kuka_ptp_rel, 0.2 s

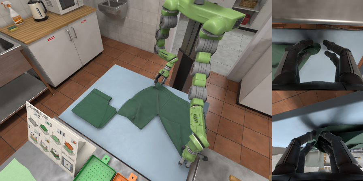R joints -74 -28 13 129 111 107 108, 299 46 851, 65 18 -74, -27 96 0, 0, tips 18 -8 148, 18 6 148, -18 6 148, -18 -9 148. L joints 45 44 13 40 144 111 -52, 513 634 844, 8 8 -99, 86 49 11, 25, tips 18 21 146, 18 -20 146, -18 -29 147, -18 30 147. Torso joints 685. Base. Camera 881 665 1764, -32 -55 -77, -87 50 1

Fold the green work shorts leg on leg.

L: PTP_REL {A1 -0.02, A2 0.25, A3 -0.13, A4 -0.30, A5 0.08, A6 -0.02, A7 -0.43}
L: GRIP(41.8)
L: SET_thumb({thumb_x 0.0, thumb_y 4.3, thumb_z 0.4})
L: SET_index({index_x 0.0, index_y -7.6, index_z 0.6})
